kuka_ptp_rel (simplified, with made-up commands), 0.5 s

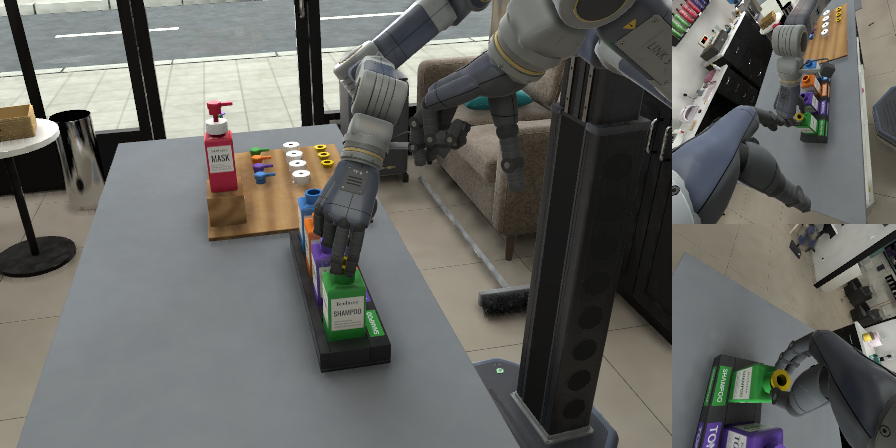R joints -28 66 -62 53 35 -61 12, 477 282 153, 17 -9 -98, 48 88 1, 23, tips 15 27 124, 23 64 125, 6 66 125, -10 43 56, -22 42 51. L joints 85 82 -54 78 110 -108 -59, 381 448 351, 0 0 -100, -48 87 0, 96, tips 15 12 123, 23 -106 124, 6 -106 125, -10 -40 66, -21 -39 60. Torso joints 647. Base. Camera 683 1043 627, -22 -86 -46, -96 26 -3

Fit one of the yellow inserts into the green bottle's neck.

R: PTP_REL {A1 1.34, A2 0.04, A3 1.76, A4 -2.01, A5 6.67, A6 1.77, A7 -3.26}
R: GRIP(8.3)
L: PTP_REL {A1 0.07, A2 -0.04, A3 0.00, A4 -0.02, A5 0.00, A6 -0.03, A7 -0.09}
